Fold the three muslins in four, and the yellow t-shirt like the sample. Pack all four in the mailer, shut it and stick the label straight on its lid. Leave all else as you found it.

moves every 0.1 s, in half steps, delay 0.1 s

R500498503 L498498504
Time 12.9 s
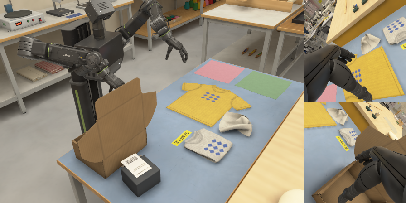C533 R454666520500600500592500460081t513490603i518589604m503590605r489590602l476588586e359610536 L525648573500600500408500540081t513510603i518411604m503410605r489410602l476412586e495600659

B500502500
B501507498
R498498504 B502513496
B503520495
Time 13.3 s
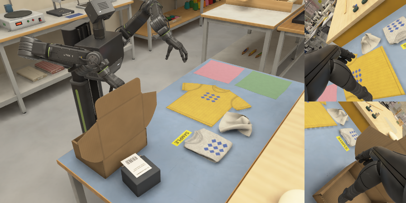C533 R454666520500600500592500460081t513490603i518589604m503590605r489590602l476588586e359610537 L525648574500600500408500540081t513510603i518411604m503410605r489410602l476412586e496600660

B504527493
B505533491
L500500503 B505539490
B506544488
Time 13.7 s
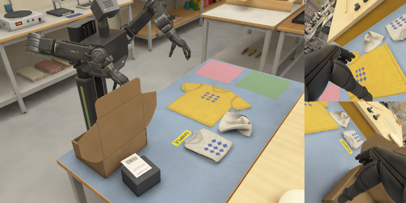C533 R459666531500600500591500458081t513490603i518589604m503590605r489590602l476588586e363610548 L531648583500600500409500542081t513510603i518411604m503410605r489410602l476412586e503600668

B507549487
B508554486
B508558484
B509562483
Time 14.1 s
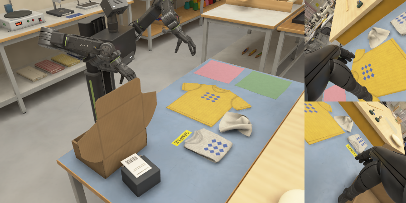C533 R466666548500600500589500454081t513490603i518589604m503590605r489590602l476588586e371610568 L541648597500600500411500546081t513510603i518411604m503410605r489410602l476412586e515600683

L498498504 B510565483
B510567482
B510569482
B510571481
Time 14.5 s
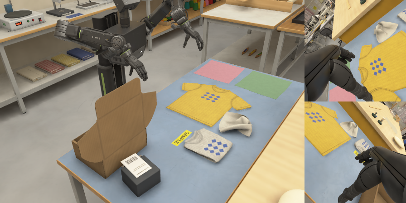C533 R477666569500600500586500449081t513490603i518589604m503590605r489590602l476588586e383610594 L554648614500600500414500551081t513510603i518411604m503410605r489410602l476412586e533600701

B511571481
B511571481
B510571481
B510569481
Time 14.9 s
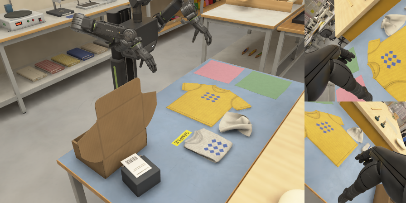C533 R488666589500600500584500445081t513490603i518589604m503590605r489590602l476588586e397610622 L567648630500600500416500555081t513510603i518411604m503410605r489410602l476412586e553600720

B510567482
B510565483
B509562484
B508557485
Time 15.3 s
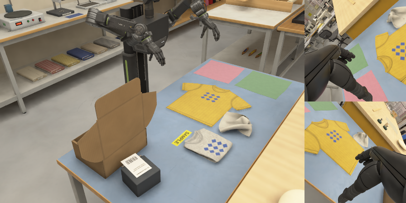C533 R501666610500600500580500440081t513490603i518589604m503590605r489590602l476588586e412610648 L583648647500600500420500560081t513510603i518411604m503410605r489410602l476412586e573600737

B508553486
B507549487
B506544488
B505538490
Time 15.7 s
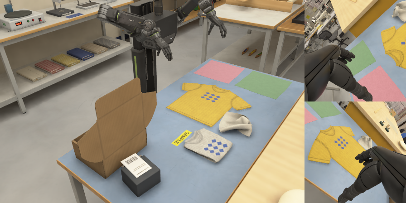C533 R514666628500600500577500437081t513490603i518589604m503590605r489590602l476588586e426610668 L597648661500600500423500563081t513510603i518411604m503410605r489410602l476412586e590600750

B505532491
B504526493
B503519495
B501513497
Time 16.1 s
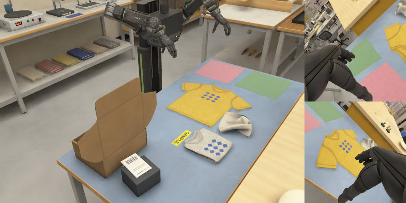C533 R521666637500600500576500435081t513490603i518589604m503590605r489590602l476588586e434610680 L605648667500600500424500565081t513510603i518411604m503410605r489410602l476412586e601600757

hold
hold
hold
hold
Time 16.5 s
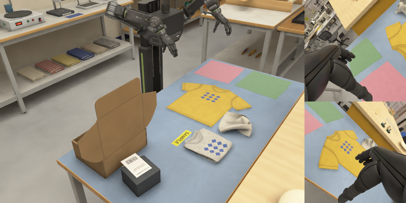C533 R522666639500600500576500435081t513490603i518589604m503590605r489590602l476588586e436610683 L606648669500600500425500566081t513510603i518411604m503410605r489410602l476412586e604600759

hold
hold
hold
hold
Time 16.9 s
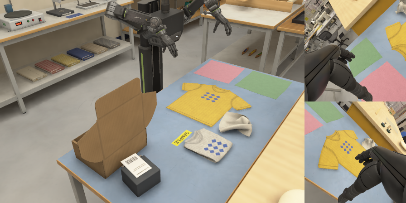C533 R522666638500600500576500435081t513490603i518589604m503590605r489590602l476588586e436610683 L606648669500600500424500566081t513510603i518411604m503410605r489410602l476412586e604600759

hold
hold
hold
Re496510493
Re485540475
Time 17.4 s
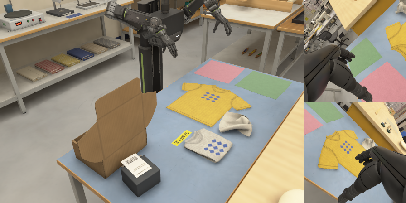C533 R522666638500600500576500435081t513490603i518589604m503590605r489590602l476588586e436610683 L606648668500600500424500566081t513510603i518411604m503410605r489410602l476412586e604600759

Re476570457
Re476588448
Re482594446
Re489594447
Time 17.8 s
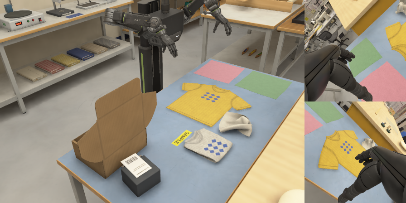C533 R522666638500600500576500434081t513490603i518589604m503590605r489590602l476588586e432620677 L606648668500600500425500566081t513510603i518411604m503410605r489410602l476412586e604600759

Re497588450
Re504580455
Re510570461
R504500504t500503501i500497501m500497500r500497500l500498501e514558465 L501500504t500497501i500503501m500503500r500503500l500502501
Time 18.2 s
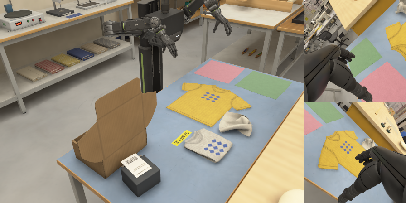C533 R522666638501600500575500434081t513490603i518589604m503590605r489590602l476588586e431636669 L606648668500600500424500566081t513510603i518411604m503410605r489410602l476412586e604600759

R517506503t500509501i500491501m500491500r500491500l500494503e521534467 L508510506t500492501i500509501m500509500r500509500l500506503
R531514504t500512501i500488501m500488500r500488500l500492504e529516464 L514520509t500488501i500512501m500512500r500512500l500508504
R551522504t500512500i500488500m500488500r500488500e541512453 L525532512t500488500i500512500m500512500r500512500
R561528506t500511500i500490500m500488500r500488500l501494503e554526444 L529540514t500489500i500511500m500512500r500512500l501506503
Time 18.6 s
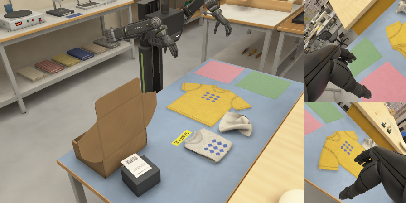C533 R524667638500600500576500434070t513498605i518580606m503581605r490581602l476582589e435643662 L607650669500600500424500566070t513502605i518420606m503419605r490419602l476418589e605601760

R555526506t500511500i500489500m500488500r500488500l501491502 L529538514t500489500i500511500m500512500r500512500l501509502
R545522504t500513500i500489500m500488500r500488500l500490502 L522532512t500487500i500511500m500512500r500512500l500510502
R537518504t500505500i500499500m500499500r500495500l500491500e542538466 L518524510t500494500i500502500m500501500r500505500l500509500
R535516505t501519497i500492499m500496499r500496500l499493499e544534467 L515522510t501481496i500509498m500504499r500505500l499507499
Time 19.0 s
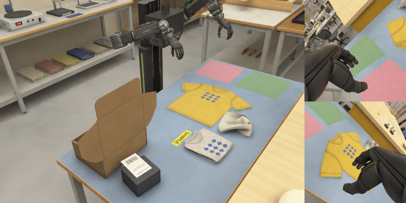C533 R534672639500600500575500434041t513512605i518566606m503566605r490566602l478570593e444649653 L612657671500600500424500566041t513488605i518434606m503434605r490434602l478430593e608603761

R544518506t500501500i500496500m500496500l500502498e549524468 L519528512t500499500i500503500m500504500l499498498
R563526506t500506499i500494499m500496500r500498500l500500499e559502464 L531540515t500495499i500505499m500504499r500502500l500500499e508510500
R580534507t500495501i500501500m500498500l500498500e572498460 L539552518t501484495i500511498m500507499l500502500e524524508
R588540506i500501500e583502460 L545556518t500503500i500499500m500501500l500504500e529528508
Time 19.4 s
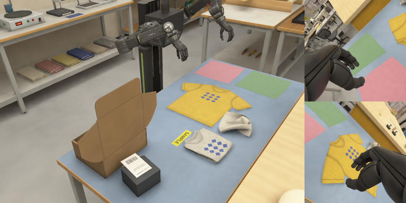C533 R542676639500600501576500434028t513521604i518560605m503562605r490562602l477567592e452654647 L616662672500600500425500566028t513480604i518440605m503438605r490439602l477433592e610604762

R589542507l500498500e588508462 L543558520t499508502m500499501
R589542507e586502469 L543560520t499512503e516516502
R587542509e586502475 L540560520e525528506
R587542509e588502477 L543558520
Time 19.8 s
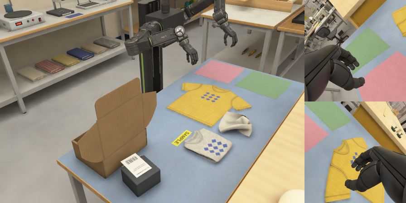C533 R559684640499600501576501435030t513518605i518561605m503561605r490562602l477563592e468654640 L624673675500600500425500566029t512481604i518440605m503439605r490438602l477437592e615609764

R590542509e590502482 L543558520
R592544507e590502487 L543560520e538550511
R590544506 L543560520e538554511
R589542507 L543558520e534552512
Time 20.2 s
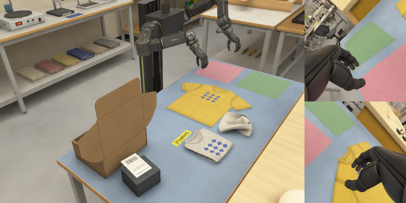C533 R575691640499600500576501434031t513518605i518561605m503561605r490562602l477563592e484653637 L632684678500600500425500566031t512482605i518439605m503439605r490438602l477437592e621615766

R589542507 L543558520e533556515
R588544506 L543558520e531558512
R588544506 L542560518
R589544507e587516517 L542560518
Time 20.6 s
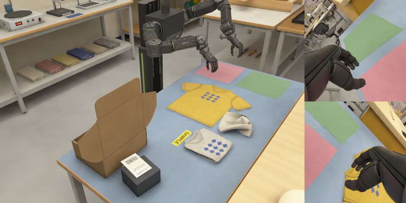C533 R591699641499600500576501434031t513518605i518561605m503561605r490562602l477563592e500656637 L640695681500600500425500566031t512482605i518439605m503439605r490438602l477437592e627625769

R586542507e586514521 L542558518e521550511
R580540507e580516524 L539552518e522556512
R569536507 L533546515e517548509
R556528505 L526538514
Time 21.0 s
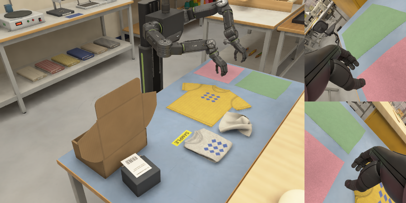C533 R607707642499600500576501435031t513518605i518561605m503561605r490562602l477563592e515658640 L648705684499600500425499566031t512482605i518439605m503439605r490438602l477437592e631634771

R539520504 L518528510
R521512502
R507506502
hold
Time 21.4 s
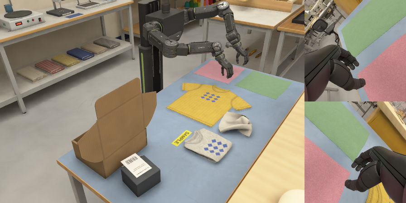C533 R616711642499600500576500435031t513518605i518561605m503561605r490562602l477563592e523661644 L652711686500600500425500566031t512482605i518439605m503439605r490438602l477437592e632638772

hold
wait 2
R497498503
hold
hold
